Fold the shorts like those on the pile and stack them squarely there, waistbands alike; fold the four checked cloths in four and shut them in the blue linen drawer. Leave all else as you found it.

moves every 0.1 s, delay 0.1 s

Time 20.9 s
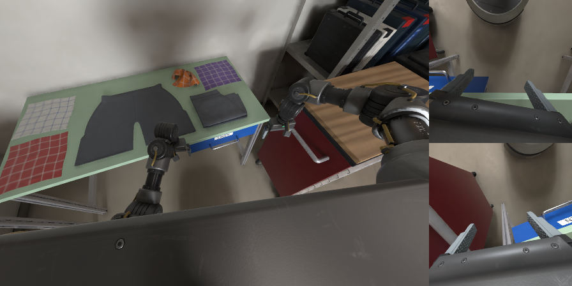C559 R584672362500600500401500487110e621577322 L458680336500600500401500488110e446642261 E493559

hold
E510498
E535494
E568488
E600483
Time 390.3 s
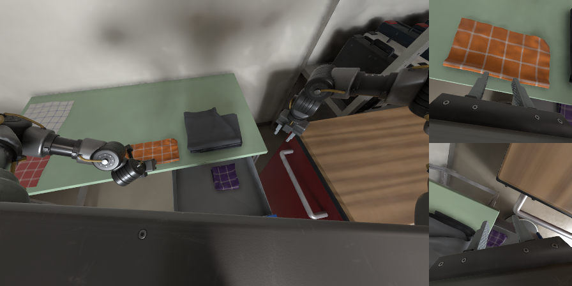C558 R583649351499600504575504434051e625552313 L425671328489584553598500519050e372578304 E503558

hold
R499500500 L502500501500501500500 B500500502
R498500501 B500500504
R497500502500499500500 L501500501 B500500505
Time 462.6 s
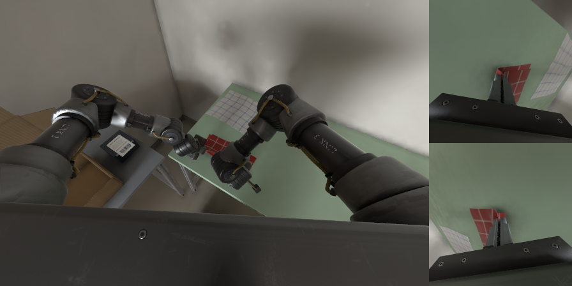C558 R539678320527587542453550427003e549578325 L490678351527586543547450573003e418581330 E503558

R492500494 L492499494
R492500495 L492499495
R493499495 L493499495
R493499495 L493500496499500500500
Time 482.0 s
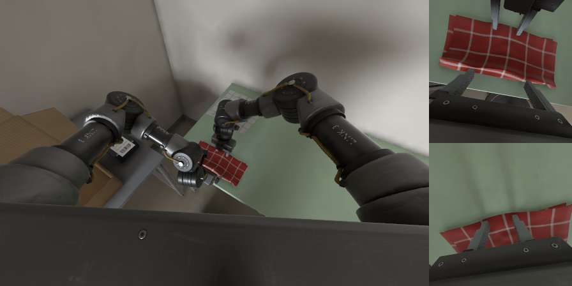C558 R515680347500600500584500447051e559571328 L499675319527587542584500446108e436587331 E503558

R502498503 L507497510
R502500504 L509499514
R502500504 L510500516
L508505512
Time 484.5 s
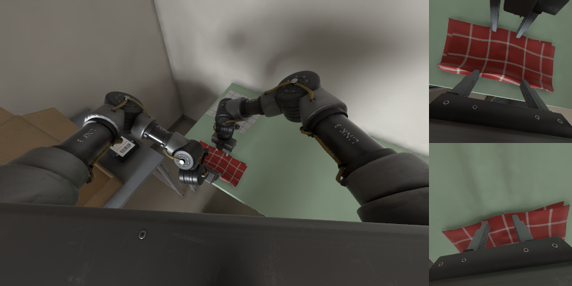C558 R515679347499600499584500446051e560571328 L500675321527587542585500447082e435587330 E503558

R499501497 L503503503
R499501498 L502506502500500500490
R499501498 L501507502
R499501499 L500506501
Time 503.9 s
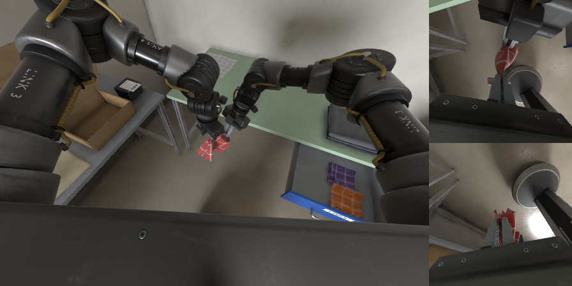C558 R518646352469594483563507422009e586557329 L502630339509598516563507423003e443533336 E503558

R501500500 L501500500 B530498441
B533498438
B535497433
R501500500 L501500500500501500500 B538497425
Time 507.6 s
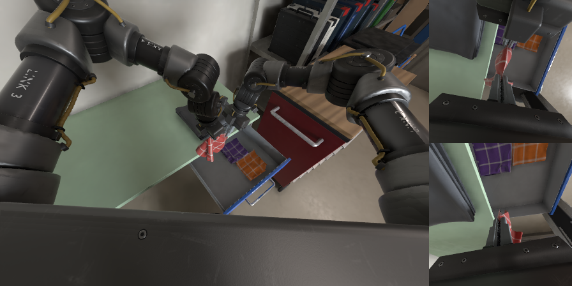C558 R518646352469594483563507422003e586557329 L502630339509598516562507422003e443533335 E503558

R506508504501501501500 L505508504501501501500
R508511505502501501500 L507511506502501501500
R508512505503502501500 L507511507502501502500
R508513506503502501500 L507512507502502502500
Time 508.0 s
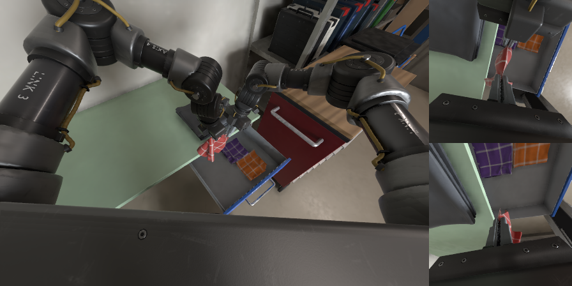C558 R520649353468593485562508422003e588560328 L504634341508598518562509422003e447536336 E503558

R507514505502501502500 L506513506502502501500
R507515506502501502500 L506515506503501501500
R507516506503502502500 L506516506503501501500
R507518505503502502500 L506517506503501502500
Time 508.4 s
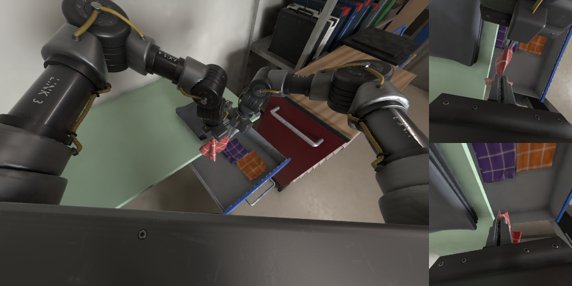C558 R523653355466593488560512421003e590563328 L506638343507598520560512421003e450539336 E503558

R506518504503501502500 L506518505503501502500
R505520505503500502500 L505519504503501502500
R504521505503500502500 L504521504503500502500
R504522505504500502500 L503522504503500502500
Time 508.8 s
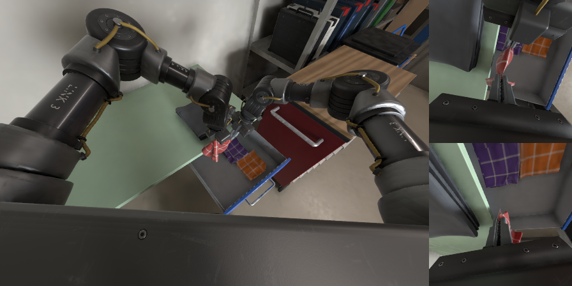C558 R525661357463593492559516421003e593568326 L508645345504597523559516421003e455545336 E503558

R503523504504500502500 L503523504504500503500
R503524504504500503500 L503523505504500503500
R502524504504500503500 L503524505504500503500
R501525506504500503500 L500524506504500503500
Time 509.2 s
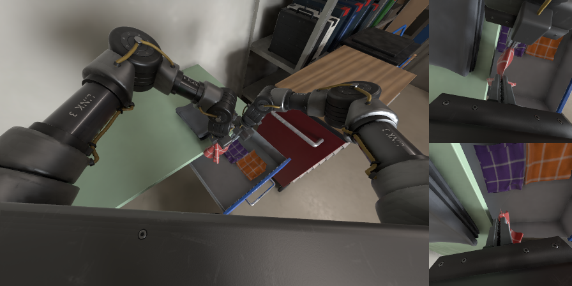C558 R526670359460592496558522422003e594575325 L510654347501596528558522422003e461552335 E503558

R498525508505500503500 L498525507505500503500
R495524510505500503500 L495524510505500503500e504526497
R493524511505501503500 L493524511505500503500e501528497
R493523511505500503500 L493523510505500503500e498528497
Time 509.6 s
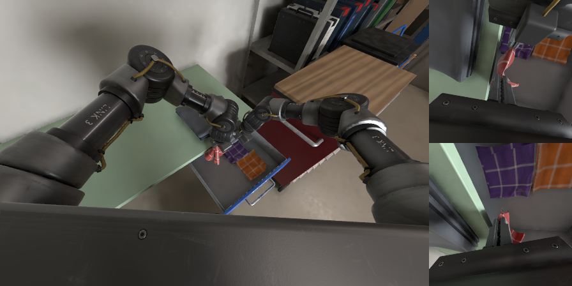C558 R526680362456590501557529423003e592583323 L509664350497594533557529423003e465560334 E503558

R494523507505499504500 L494522506505499503500e502528495
R498519501505498504500 L499521498505498504500e509527492
R502516495505497503500 L505519489505497504500e516527489
R506511490503497502500 L509515481503496503500e516527488
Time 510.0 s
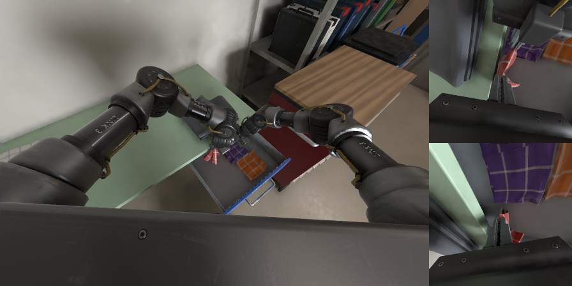C558 R524689364452587507557537427003e590591320 L508674352491591539557537427003e468574330 E503558

R507506486502496502500 L510511477502496502500
R508503484501496501500 L510509475501496501500
R507503483501496501500 L510510475501496501500
R507504483 L509511476
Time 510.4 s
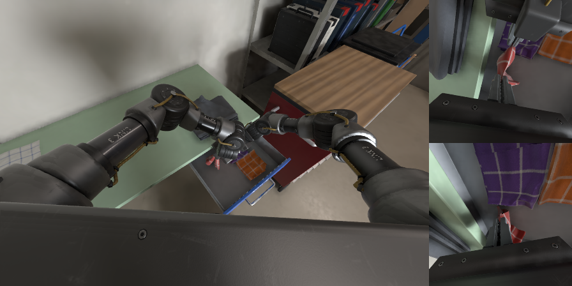C558 R526692360450586507559540430003e594592318 L511678344488590541559540430003e472580327 E503558

R508506483 L508513477
R507507483500499500500e511501496 L507515479500499500500
R507508483 L506516479
R506509483 L504517480
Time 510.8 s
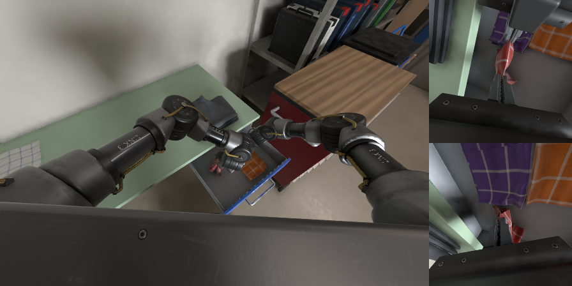C558 R529694353449586506561541432003e600593316 L515684334486590541561541432003e479587322 E503558

R506509483 L503516482
R506510484 L503517482
R504509484 L502517483500501500500e502519489
R504510485500501500500 L501517485e497522489
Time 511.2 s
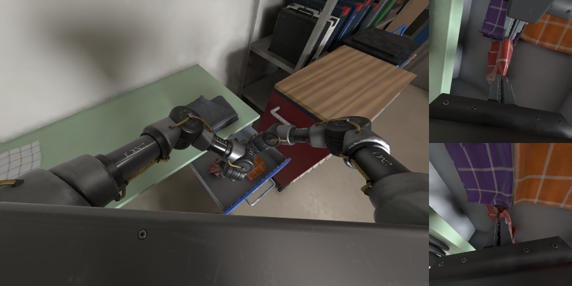C558 R531697347449586505561541432003e603595314 L516690328486590541561540432003e481591318 E503558

R504510485 L500518486500501500500e497521489
R503510486500502500500 L499518487e496520489
R503510486 L500517487500502500500e494521489
R503510485500502500500 L499516489e491521490
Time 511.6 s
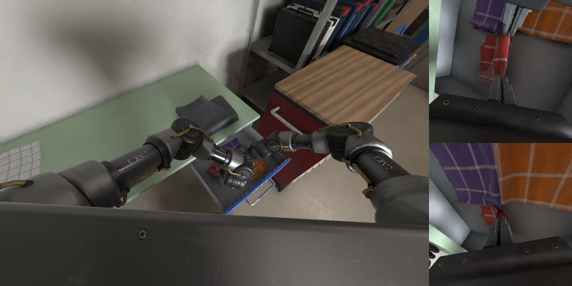C558 R533702340449586507560541431003e606599310 L516698321486590541560541431003e479602313 E503558

R503510487500502500500 L498517490501503500500e490520490
R502510488500502500500 L498516491e489519490
R501511488500502500500 L498515491500503500500e489518491
R501510488500503500500 L497514492500503500500e489515493
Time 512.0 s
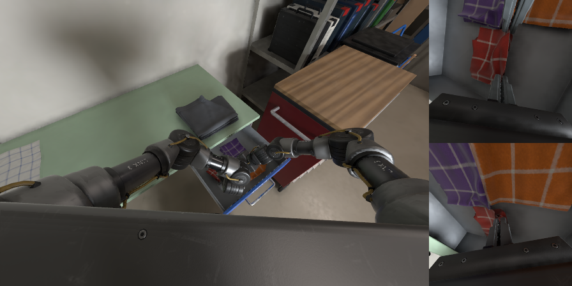C558 R534706335450586508558541430003e607602307 L516705318488590542558541430003e476610309 E503558

R501509489500503500500 L497513493500503499500e490512495
R501508490500503500500 L496512495500503499500e490510496
R501508491500503500500 L496511495500503500500e491509496
R500505493 L497506497
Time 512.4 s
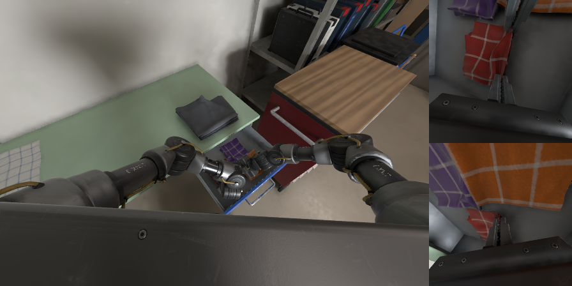C558 R534709331450586509556541428003e608604305 L515709315490590542556540428003e473613307 E503558

hold
hold
hold
R501499500500500500505 L500500499500500500510
R501498499500500501511 L500499499e498504497
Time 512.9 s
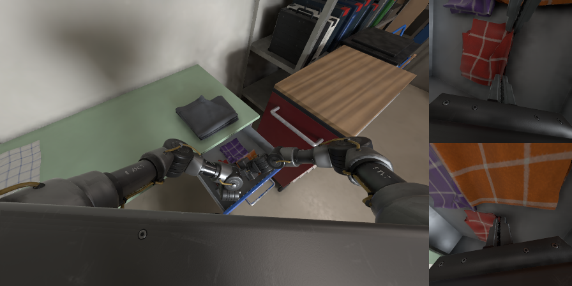C558 R534711330450586510555541427003e609605304 L514710315490590543554541427003e471614307 E503558

R501498499501500501500 L500499498500500501500
R501498498501500501517 L500498499500500501512
R501497499 L501497499
R501497499 L501497499
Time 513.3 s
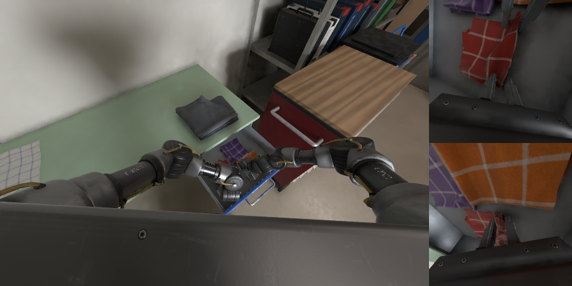C558 R535710329449585511554542427021e610605303 L514710314490590543554541427021e471615306 E503558

R501497500 L500497498501499501500
R501498500 L499497498500499501500
R502498501 L497498497498499502500
R504498502 L495498496496498503500
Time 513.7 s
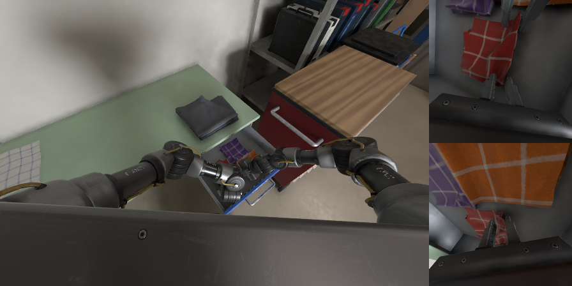C558 R535709329449585511554542427021e611604303 L514709313488590543554542427021e472615306 E503558

R506497503499500499500 L494498494496497504500
R507497504 L493498493496497504500
R507497504498500499500 L493497493496498503500
R507497504498500499507 L493496494495498503507
